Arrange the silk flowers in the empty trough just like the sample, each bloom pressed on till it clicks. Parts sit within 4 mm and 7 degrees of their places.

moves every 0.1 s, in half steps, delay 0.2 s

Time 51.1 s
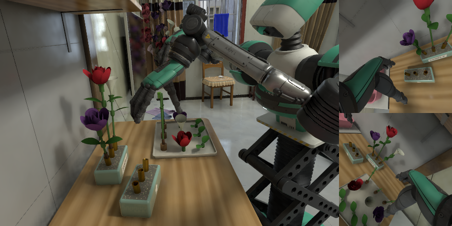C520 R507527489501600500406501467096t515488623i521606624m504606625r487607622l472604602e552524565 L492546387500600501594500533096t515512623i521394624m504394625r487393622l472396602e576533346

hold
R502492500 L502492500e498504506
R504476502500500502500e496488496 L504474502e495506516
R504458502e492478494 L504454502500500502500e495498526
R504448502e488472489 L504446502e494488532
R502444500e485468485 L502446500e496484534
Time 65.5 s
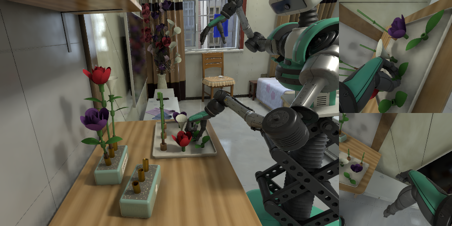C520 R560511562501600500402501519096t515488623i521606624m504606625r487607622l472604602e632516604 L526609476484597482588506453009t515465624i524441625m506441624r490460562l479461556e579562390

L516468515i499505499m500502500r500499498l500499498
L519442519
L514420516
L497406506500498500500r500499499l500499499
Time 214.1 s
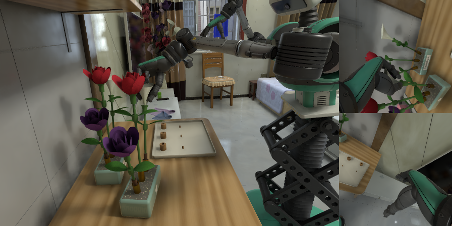C520 R560511562501600500402501519096t515488623i521606624m504606625r487607622l472604602e632516604 L480545422472581449590504456011t517474624i523453624m507443626r490457556l478459551e571511372

L500498498
hold
hold
hold
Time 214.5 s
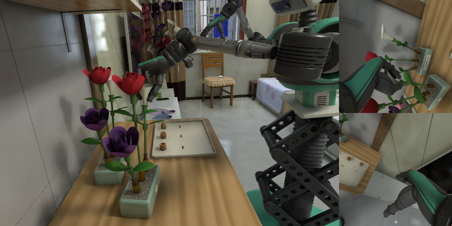C520 R560511562501600500402501519096t515488623i521606624m504606625r487607622l472604602e632516604 L480545422472581449590503456011t517474624i523453624m507443626r490457556l478459551e571511372

Lt500490498i499500500m499508496
L500498500t500495499i499500500m499504498
L500496500t500501500i501500500m500499500
Lt500501500i501499500
L502494502t500502500i501498500m500499500
L502494502t500502500i500497500m500498500
L502492502t500504500i500496500m500496500
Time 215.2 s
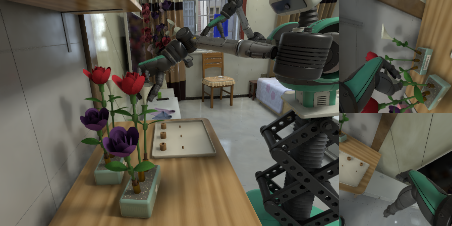C520 R560511562501600500402501519096t515488623i521606624m504606625r487607622l472604602e632516604 L480544422472582449590503456014t517476624i523452624m507441626r490457556l478459551e571511372

L500492502t499507500i501483501m500488499r500502504l500501504
L500492502t499511500i501478501m500484499r500501503l500501503
L500494502t499514500i501475501m499482499r500502507l501502506
L502494502t499516500i500477501m499483500r500501504l500500503
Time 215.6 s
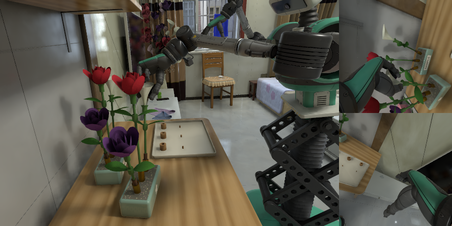C520 R560511562501600500402501519096t515488623i521606624m504606625r487607622l472604602e632516604 L480543422472582449590503456029t516481625i524441625m507433626r490458558l478459553e571510373

L502492502t499517500i499479500m499483500l500500503
L500492502t500511500i499485500m500487500r500500502l500500502
L500492500t500504500m500493500r500500502
L500494500t500499500r500500502
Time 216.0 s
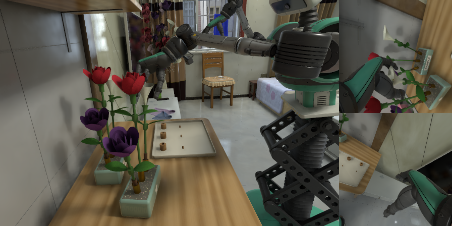C520 R560511562501600500402501519096t515488623i521606624m504606625r487607622l472604602e632516604 L480542423472582449590503456069t515498625i524414626m506414626r490460562l478460557e571510373

L502494500t500496500r500500502l501500501
L502492502r500500502
L502492502
L500492502l500501501
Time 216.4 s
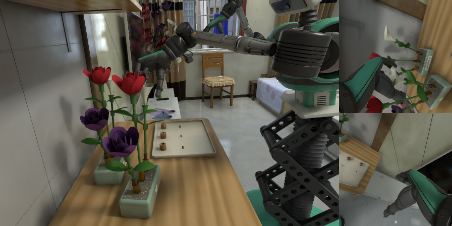C520 R560511562501600500402501519096t515488623i521606624m504606625r487607622l472604602e632516604 L480541423472581449590503456080t515501625i524407626m506407625r490460565l478460558e571510373

L500494502
L500494502
L500494500
L502492500
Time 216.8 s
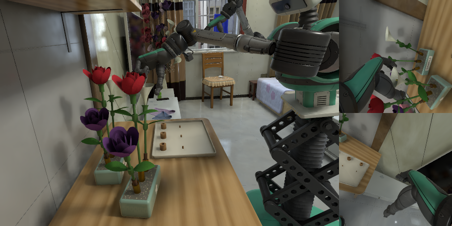C520 R560511562501600500402501519096t515488623i521606624m504606625r487607622l472604602e632516604 L480539423472581449590503456078t515499625i524407626m506407625r490460566l478461560e571509373

L502492502
L500494502
L500492502
L501478504
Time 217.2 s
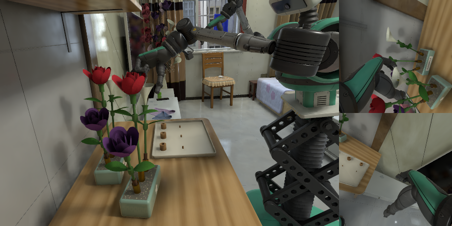C520 R560511562501600500402501519096t515488623i521606624m504606625r487607622l472604602e632516604 L480538424472581449590503456078t515499625i524407626m506407625r490460566l478461560e570509373

L505462509
L510456512
L519458511
L542464505
